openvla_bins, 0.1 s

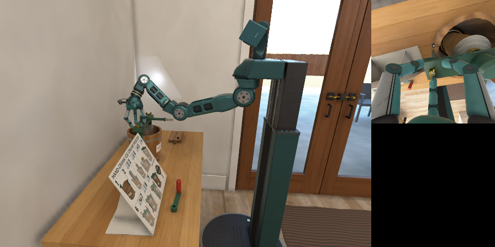R -282 1 1269, -1 94 35, 73 -24 65, 46, tips 0 -30 152, 26 15 152, -29 17 153. Base. Camera 710, 1 -94 -33

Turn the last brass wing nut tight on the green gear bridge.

131 127 130 128 128 128 79 128 128 128 128 128 128 127 128 127 128 128 128
